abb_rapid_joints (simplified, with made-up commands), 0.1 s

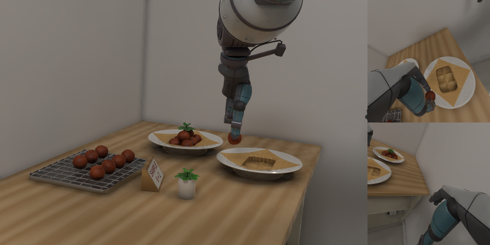R joints 34 -22 -33 136 -37 -115 4, 504 63 141, 0 0 -100, 100 0 0, 119, tips 21 -14 152, 30 130 154, 6 130 155. L joints -19 106 29 105 99 -52 -12, 619 499 110, -24 19 -95, -80 52 30, 14, tips 21 -34 153, 23 -81 154, 9 -55 86. Torso joints 454. Base. Camera -319 1208 384, 84 -50 -22, -50 -86 6
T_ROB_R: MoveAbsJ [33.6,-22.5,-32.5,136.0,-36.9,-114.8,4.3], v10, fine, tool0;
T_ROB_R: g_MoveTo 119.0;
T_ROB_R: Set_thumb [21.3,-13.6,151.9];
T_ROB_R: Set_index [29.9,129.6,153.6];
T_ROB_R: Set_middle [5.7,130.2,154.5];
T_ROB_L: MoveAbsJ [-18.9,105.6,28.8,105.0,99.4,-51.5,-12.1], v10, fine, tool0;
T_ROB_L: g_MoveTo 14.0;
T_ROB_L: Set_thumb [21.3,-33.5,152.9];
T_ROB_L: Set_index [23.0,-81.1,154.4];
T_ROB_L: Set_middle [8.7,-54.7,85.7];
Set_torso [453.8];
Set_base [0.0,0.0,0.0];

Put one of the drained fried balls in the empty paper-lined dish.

T_ROB_L: MoveAbsJ [-21.2,108.4,29.1,106.4,101.8,-51.1,-14.2], v300, fine, tool0;
T_ROB_L: g_MoveTo 0.0;
T_ROB_L: Set_thumb [21.4,-36.2,152.3];
T_ROB_L: Set_index [22.9,-79.3,153.9];
T_ROB_L: Set_middle [8.6,-54.6,85.6];
